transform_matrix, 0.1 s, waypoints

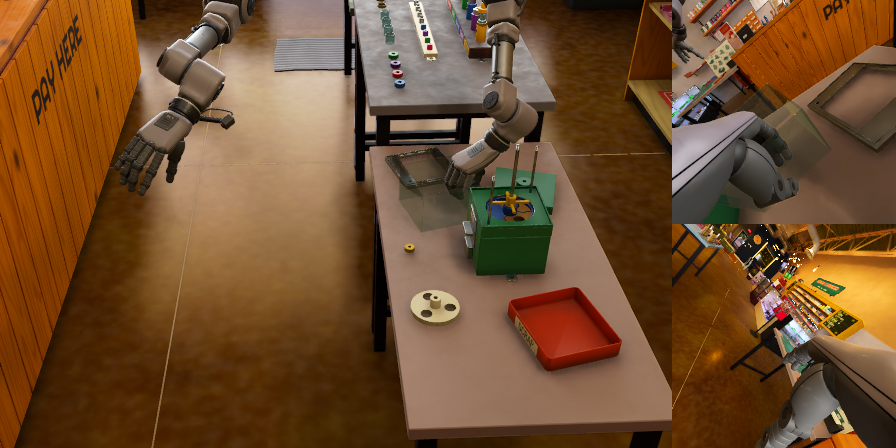R 685 -274 284, 31 -29 -90, 92 -15 37, 96, tips 15 -12 123, 26 105 124, 5 106 125, -16 106 122, -40 102 103. L 215 300 46, 0 -1 -100, -38 93 -1, 24, tips 15 -27 124, 22 -66 126, 5 -67 126, -13 -67 121, -32 -67 110. Base. Camera 1967 384 1179, -79 -18 -58, -22 98 -1
right matrix: 0.240 0.919 0.313 0.685 0.945 -0.147 -0.293 -0.274 -0.223 0.366 -0.903 0.284; gripper: 0.096; thumb: 0.015 -0.012 0.123; index: 0.026 0.105 0.124; middle: 0.005 0.106 0.125; ring: -0.016 0.106 0.122; little: -0.040 0.102 0.103
left matrix: -0.926 -0.376 0.002 0.215 -0.376 0.926 -0.015 0.300 0.003 -0.014 -1.000 0.046; gripper: 0.024; thumb: 0.015 -0.027 0.124; index: 0.022 -0.066 0.126; middle: 0.005 -0.067 0.126; ring: -0.013 -0.067 0.121; little: -0.032 -0.067 0.110
base: 0.000 0.000 0.000

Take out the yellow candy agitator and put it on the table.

right matrix: 0.240 0.919 0.313 0.685 0.945 -0.147 -0.293 -0.275 -0.223 0.366 -0.903 0.284
left matrix: -0.927 -0.376 0.004 0.215 -0.376 0.926 -0.016 0.300 0.003 -0.016 -1.000 0.109; thumb: 0.015 -0.028 0.124; index: 0.022 -0.067 0.125
